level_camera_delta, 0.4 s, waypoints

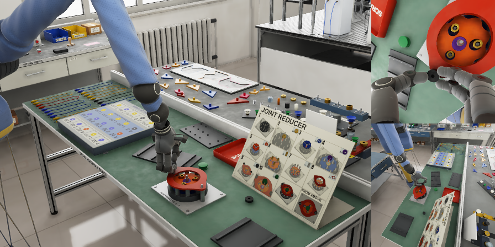R -95 824 1442, 12 96 27, -33 30 -89, 17, tips 0 -22 158, 15 17 160, -15 17 160. Base. Camera 905, -2 41 91, 100 6 0

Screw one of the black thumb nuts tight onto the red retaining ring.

R498502498500515500502t500498500i500502500m500502500 B500501500
